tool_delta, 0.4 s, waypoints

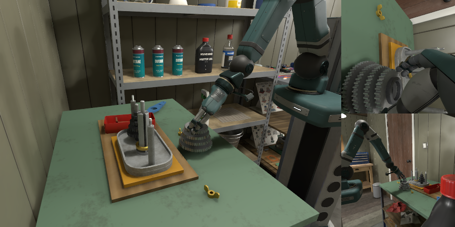R 98 300 631, -43 87 26, -52 0 -85, 87, tips 15 -4 124, 24 98 125, 7 98 126. Camera 1176, 0 38 92, 100 -1 0

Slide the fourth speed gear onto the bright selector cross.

R505500506500500500493t500507500i500494500m500495500
